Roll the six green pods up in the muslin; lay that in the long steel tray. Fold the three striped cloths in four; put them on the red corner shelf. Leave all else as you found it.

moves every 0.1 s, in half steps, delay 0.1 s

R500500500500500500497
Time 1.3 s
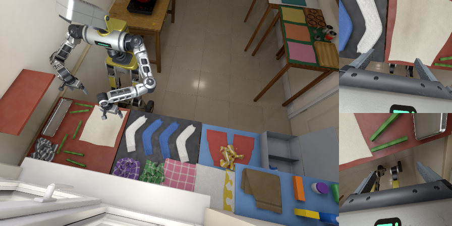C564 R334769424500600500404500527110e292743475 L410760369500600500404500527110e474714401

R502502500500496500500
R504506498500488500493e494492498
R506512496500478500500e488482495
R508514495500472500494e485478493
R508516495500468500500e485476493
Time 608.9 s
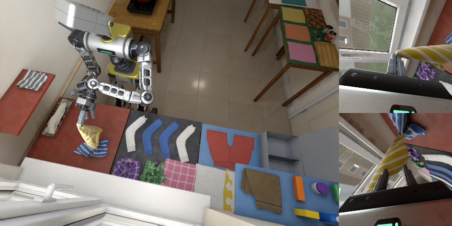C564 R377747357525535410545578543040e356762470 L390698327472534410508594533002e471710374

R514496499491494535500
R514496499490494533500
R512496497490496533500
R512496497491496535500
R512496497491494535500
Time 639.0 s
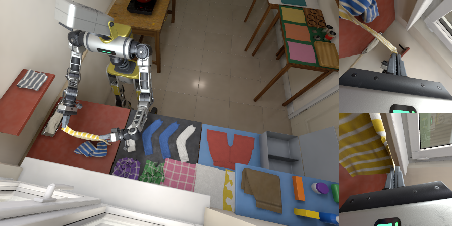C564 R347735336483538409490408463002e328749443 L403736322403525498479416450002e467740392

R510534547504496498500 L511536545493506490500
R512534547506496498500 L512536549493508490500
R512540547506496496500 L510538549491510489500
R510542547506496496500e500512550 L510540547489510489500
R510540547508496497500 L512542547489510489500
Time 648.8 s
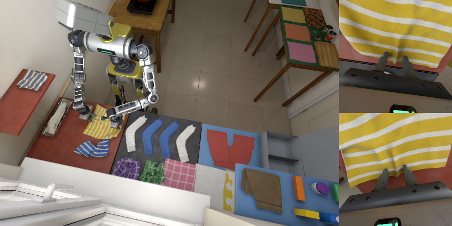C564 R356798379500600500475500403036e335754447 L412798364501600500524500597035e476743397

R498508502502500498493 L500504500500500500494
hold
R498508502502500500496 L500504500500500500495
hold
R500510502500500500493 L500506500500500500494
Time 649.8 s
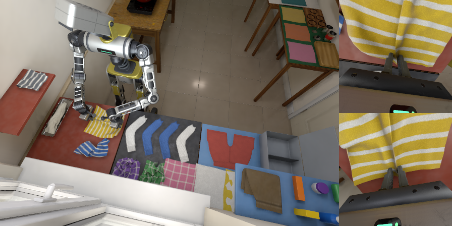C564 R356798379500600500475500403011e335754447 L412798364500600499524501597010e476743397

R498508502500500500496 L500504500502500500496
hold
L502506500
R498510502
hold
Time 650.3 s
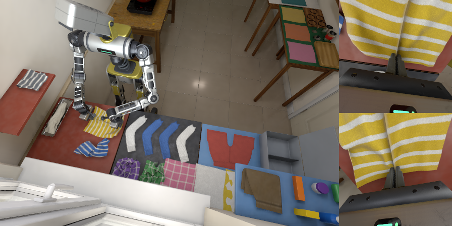C564 R356798379500600499475499403004e335754447 L412798364500600500524500597003e476743397

L502506500500500500495
hold
hold
hold
R498508502
hold
R498510502
hold
hold
hold
hold
hold
hold
hold
R498508502
hold
R498510502
hold
hold
hold
hold
hold
hold
hold
hold
hold
hold
hold
R498508502
hold
R498510502
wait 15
R498508502
hold
hold
R500498502 L500496498500500498500
R500484502 L500482498
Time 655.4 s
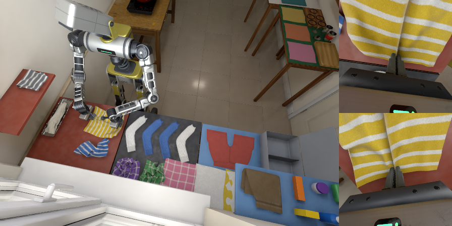C564 R356798379500600499475500403004e335754447 L412798364500600500524500597002e477743397

R500466500502502502495 L500464496
R500454498 L500454496500502500500
R500450494494500502500 L497450492494502500500
R497450492486500503500 L497450490486500503500
R497450490482500503500 L497452488482500505500
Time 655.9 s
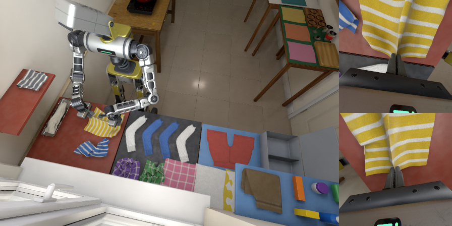C564 R356787378499600497475497403003e334753445 L412787363500600496525504597002e477741394

R497452486480500505500 L497452486480500505500
R495452480478500506500 L497452482480500503500
R494454478478500506500 L494452476478500506500
R492458471475500508500 L492456471475500508500
R491462463473500508500 L489462463470500506500
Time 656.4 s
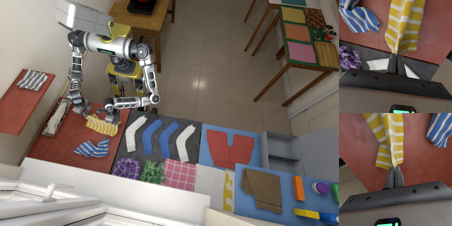C564 R355774374494597477475476406003e331751445 L410773358494597476524524594002e480738392

R489464457471500508500 L489466457470500506500
R489470455470500506500 L489470455473500508500
R489478463476500506500 L491478465476500506500
R492484475484500505500 L494484476484500503500
R497490488 L497490486492500503500
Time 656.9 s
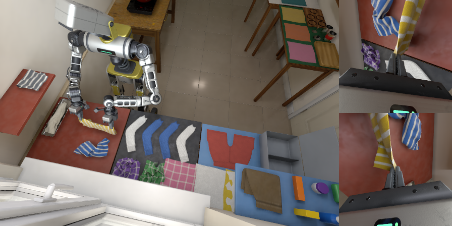C564 R352766363487588454478453415003e328750445 L408765347489588453522548585002e481736391

R500496496498500500500
R500500500
hold
hold
hold
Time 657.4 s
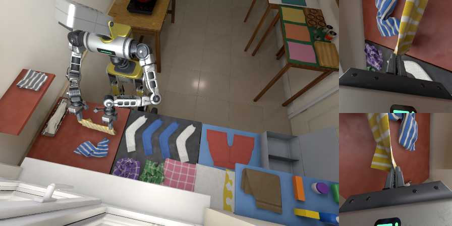C564 R352765362487587452478451416003e328750444 L407764346488587452521550584002e481736390

hold
hold
hold
hold
hold
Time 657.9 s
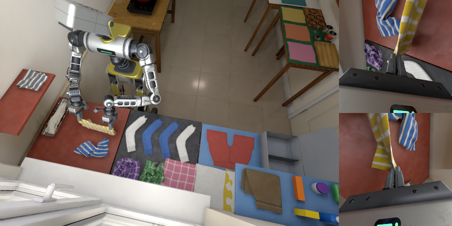C564 R352765362487587453478451416003e328750444 L407765346488587452521550584002e481736390

hold
hold
hold
hold
hold
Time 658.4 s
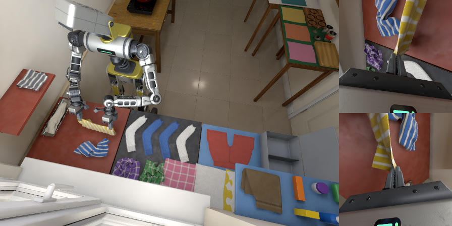C564 R352765362487587453478451416003e328750444 L407765346488587452521550584002e481736390

hold
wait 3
R497498486496500500500 L497498486496500500500
R494498472492500503500 L492498473490500503500
R489500463486500505500 L489500463486500503500
R489504461480500505500e505504508 L491504461482500505500
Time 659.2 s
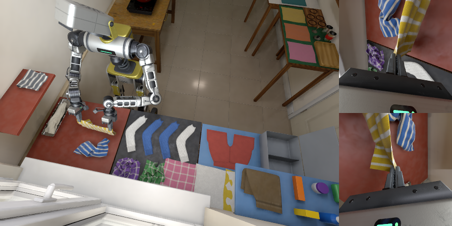C564 R351765359486586450478448417003e328749443 L407764343487585449521553582002e481736390

R495516488480500503500 L497516488482500505500
R506528522484500503500 L506528522484500503500
R511530537488500503500 L509530539488500503500
R511528541492500503500 L511528541490500503500
R511526543492500503500 L513526541492500503500
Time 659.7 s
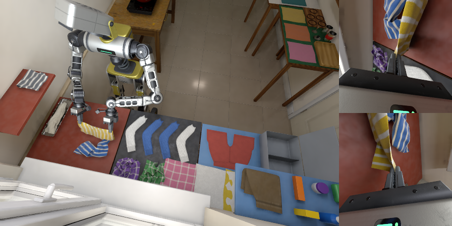C564 R351770359484577438480436426003e328752452 L406769343485576437519564574002e484739394

R511526545494500502500 L513526543494500502500
R511526545496500500500 L511526545496500500500
R511526543496500500500 L511526545496500500500
R513526543496500502500 L511526543496500500500
R511526543496500502500 L511526541496500500500
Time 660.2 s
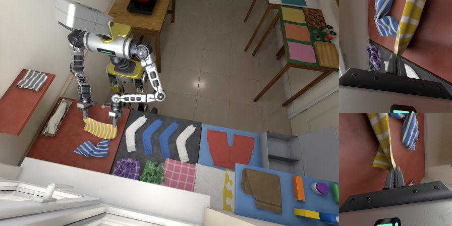C564 R354777371483573434481432430003e327754467 L410776355483573433518569570002e490743402

R508520533 L508520533
R506514524498500500500 L506512524498500500500
R503506512 L503506512
hold
L500502500
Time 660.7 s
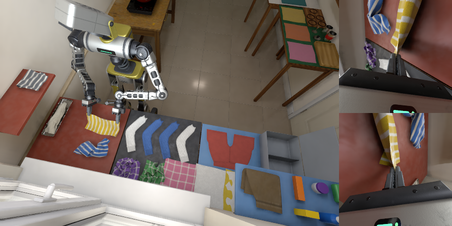C564 R356781379482571432482430431003e326754475 L412781363483571431518571569002e493745407

hold
hold
hold
R503502508 L503500508
R505502518 L505502518498500502500
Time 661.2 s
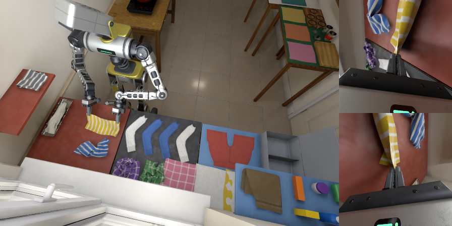C564 R356781379482571432482430431003e326754475 L412781363483571432518570569002e493746407

R506504528498500500500 L508502527
R508504533 L508502533498500500500
R511504535498500500500 L509504535
R509504535498500500500 L511504535498500500500
R509504535498500502500 L511504535498500500500
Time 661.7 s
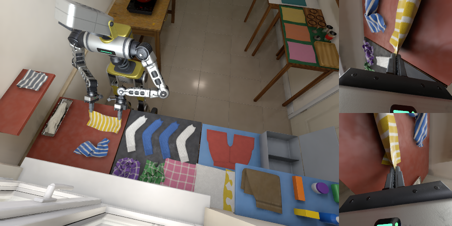C564 R359782387482570431482429432003e326754482 L414782372483570431517572568002e495747411

R509504537498500502500 L509504535
R509502535 L509504535498500500500
R508502533498500500500 L509504535
R508502527 L508504527498500500500
R505504520 L505502518
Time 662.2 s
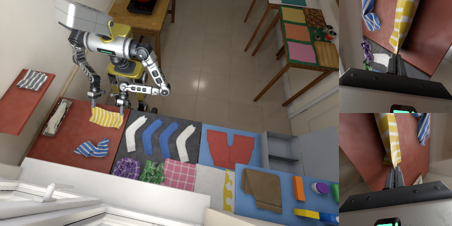C564 R361783397482569430482428433003e326751491 L417783382482569430517573567002e498748416

L503500508
R500500502
hold
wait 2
Re481496485
Re461490467 Le499498492
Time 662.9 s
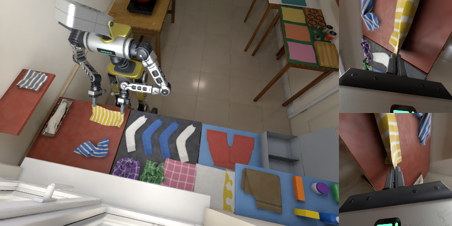C564 R362783399482569430482428433003e326751493 L417783383482569429517573566002e499748418

Re457486459
Re459484457
Re461484457
R500502500e467484460 L500502502
R502508504498500500500e482490479 L500508506
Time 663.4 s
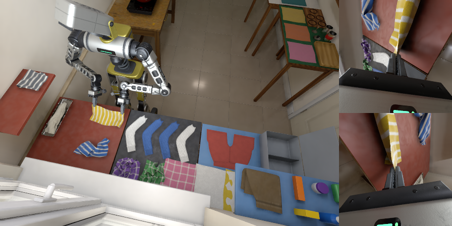C564 R362783399481569430482428433003e315747482 L417783383482568429517573566002e499748417

R503516510 L501518510498500502500
R503524514496498500500 L503526514496500502500
R505532516496498502500 L505532516
R505536516 L505536518498500500500
R505534514498500500500 L503534516
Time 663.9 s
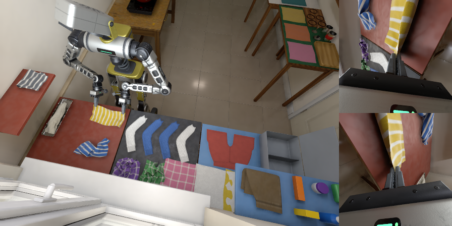C564 R362789402481567428483426435003e313746482 L418789386482567428516574565002e500749420

R503528512e500500504 L501528512
R503520508e498498494 L501520508
R500510504 L500510504
hold
hold
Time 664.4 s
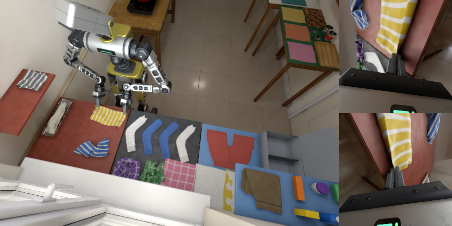C564 R363795404481566428483425436003e314746483 L418795389482567428516574565002e500750422

hold
hold
hold
R500498498500496506500e495500484
R500494494499490516500e490498471
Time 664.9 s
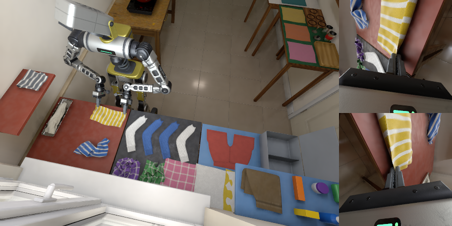C564 R363795404481566428483425436003e314746483 L418795389482567428516574565002e500750422

R499492492500486524500e492498469
R497490492500484528500e496500472
R499488492500482530500e498502478
R499488490500480532500e498500474
R501490490502482532500e503502480
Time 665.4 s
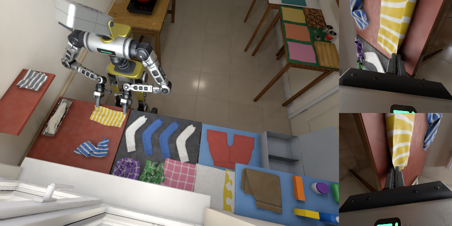C564 R363793403477562425509424435003e312746475 L418795389482567428516574565002e500750422

R501492492502482532500e507504487
R501492492502482532500e505504490
R501492492502482532500 L500500500
R503492490504482532500
R503492490506484532500 L500500500500500500510
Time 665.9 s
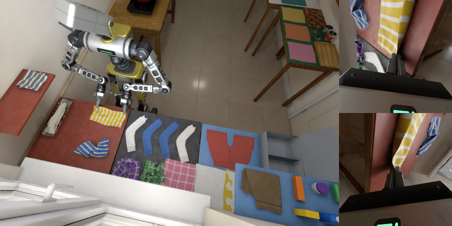C564 R363790400472555421543434438003e313746471 L418795389482567428516574565002e500750422

R503494492506484532500 L500498500500500500506
R503494492506484530500 L500496502
R504496494505490518500 Le501494484
Le498490472
L500500498500500500511e496490468
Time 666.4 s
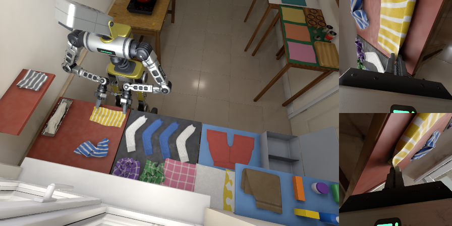C564 R364789398469552420566452443003e315747467 L418795389482567428516574565007e500749421

R500500498501496508500 L502492506e498492478
R504496494506488522500 L505478518500500500514
R505496492510484529500 L515468517504502496500
R507498491510484531500 L527466508509506489505
R507498491510484531500 L535472491513510481500
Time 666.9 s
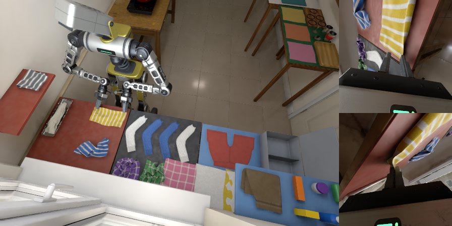C564 R365788397468551420577464446003e315748464 L420791392482568429518573566026e500747417

R507498491512484531500 L542480477518514477506
R507498489512484529500 L546484471520514474500
R509498489512484529500 L546484471520514474504
R507500491514484529500e508500471 L542484469518518477500
R507500491514484529500e508498469 L536484469516520479500
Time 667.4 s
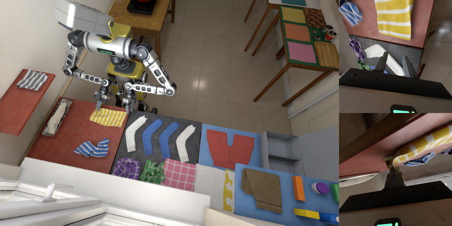C564 R367788394465550421590495457003e318748458 L432784386490582443540556573041e509737409

R509498491512484529500 L526482472513524483500
R509500491514484529500 L518482475509530487504
R511500491514484529500 L512484477507534489500
R511500491514484529500 L510482475507534491500
R509500491514484531500 L512482475507534491500
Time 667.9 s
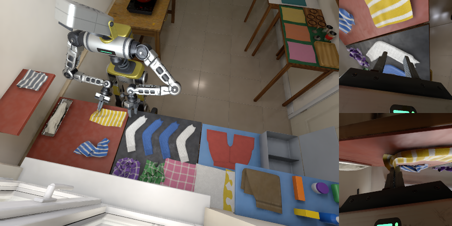C564 R370788392464550422593526473003e320748451 L438780379490589455566540564045e516725404

R511500491514482529500 L512482477507534491503
R514500493514482529500 L512482477507534491500
R512498493514484529500 L510482475507536491500
R512500493516484529500 L512482475505536492500
R513498491516482529500 L512482477505534492504
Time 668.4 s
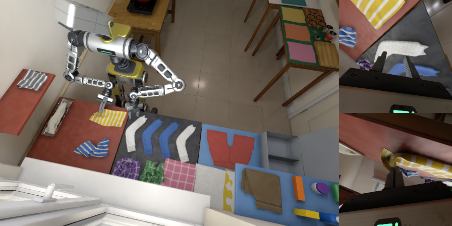C564 R373788390462550422584554493003e324748445 L442775372485593466587529540048e521714402

R513500491514482529500 L512482477507534491500
R513500491514484527500 L512482475507534491500
R514500493514484527500 L514482475507534491500
R514500493514482529500 L514482477507534491504
R514500493516482529500 L512482477507536491500
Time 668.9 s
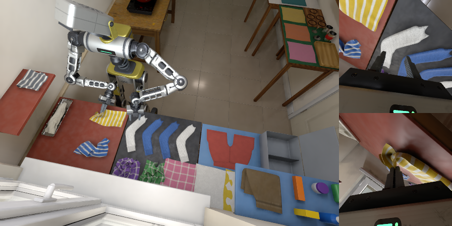C564 R377787387461550423566574515003e328746438 L445769365483596478597520511052e522707400

R516498493516482527500 L512482477507536491500
R514498495514482527500 L514482477505534492500
R514500495514482527500 L514482477505534492503
R516500495516484527500 L514482477507534491500
R518498493514484527500 L514482475507534491500
